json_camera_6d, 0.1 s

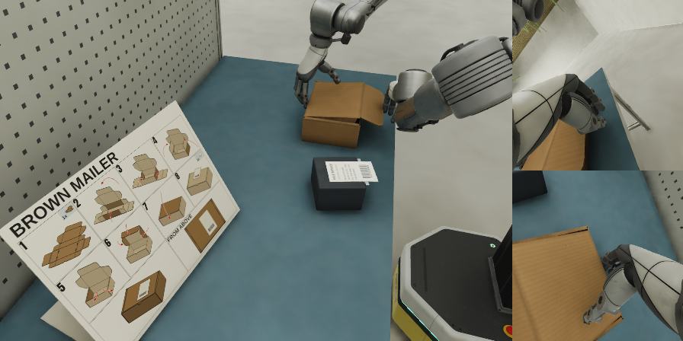R 204 -242 1223, 46 56 69, -82 57 8, 101, tips 9 -5 134, 22 116 133, 6 108 135, -12 108 131. L 408 -164 1177, -3 57 82, -21 80 -57, 11, tips 16 -37 134, 25 -64 136, 7 -64 135, -11 -65 132. Base. Camera 1540, 0 -77 -63
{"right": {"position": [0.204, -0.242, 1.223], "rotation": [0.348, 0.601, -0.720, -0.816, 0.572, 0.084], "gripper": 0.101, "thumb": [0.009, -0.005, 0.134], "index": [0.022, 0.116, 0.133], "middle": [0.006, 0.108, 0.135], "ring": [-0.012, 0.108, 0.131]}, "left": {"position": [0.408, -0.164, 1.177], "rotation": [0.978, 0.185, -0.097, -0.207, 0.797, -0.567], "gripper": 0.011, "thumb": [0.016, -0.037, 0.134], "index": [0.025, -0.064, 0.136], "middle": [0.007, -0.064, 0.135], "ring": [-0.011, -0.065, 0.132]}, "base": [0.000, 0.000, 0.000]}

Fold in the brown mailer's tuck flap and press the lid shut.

{"right": {"position": [0.204, -0.242, 1.219], "rotation": [0.357, 0.599, -0.717, -0.775, 0.618, 0.130], "gripper": 0.087, "thumb": [0.010, -0.005, 0.134], "index": [0.025, 0.103, 0.137], "middle": [0.007, 0.107, 0.135], "ring": [-0.012, 0.108, 0.131]}, "left": {"position": [0.387, -0.179, 1.174], "rotation": [0.979, 0.184, -0.090, -0.202, 0.799, -0.567], "gripper": 0.011, "thumb": [0.016, -0.037, 0.134], "index": [0.025, -0.064, 0.136], "middle": [0.006, -0.064, 0.136], "ring": [-0.012, -0.064, 0.132]}, "base": [0.000, 0.000, 0.000]}
